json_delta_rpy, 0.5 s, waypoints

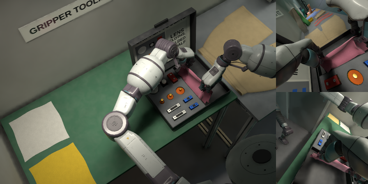R 663 -79 100, -1 0 -100, -31 95 0, 0, tips 18 47 153, 26 64 155, 6 62 154. L 836 -8 98, -1 0 -100, -30 95 0, 0, tips 21 -65 149, 30 -81 154, 6 -85 153. Base. Camera -17 433 1490, 48 -10 -87, -27 -96 -4

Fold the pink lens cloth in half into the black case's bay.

{"right": {"position": {"x": 9.3, "y": -29.0, "z": -17.2}, "rotation": {"roll": -0.1, "pitch": 0.0, "yaw": 0.0}, "thumb": {"thumb_x": 5.7, "thumb_y": 26.5, "thumb_z": -10.2}, "index": {"index_x": 2.5, "index_y": -19.0, "index_z": -7.6}, "middle": {"middle_x": 0.4, "middle_y": -6.8, "middle_z": -3.3}}, "left": {"position": {"x": 9.6, "y": -30.6, "z": -16.9}, "rotation": {"roll": 0.2, "pitch": -0.5, "yaw": 0.0}, "thumb": {"thumb_x": 2.8, "thumb_y": -12.1, "thumb_z": -5.6}, "index": {"index_x": -0.6, "index_y": 12.7, "index_z": -3.9}, "middle": {"middle_x": 0.0, "middle_y": -0.2, "middle_z": -0.2}}}
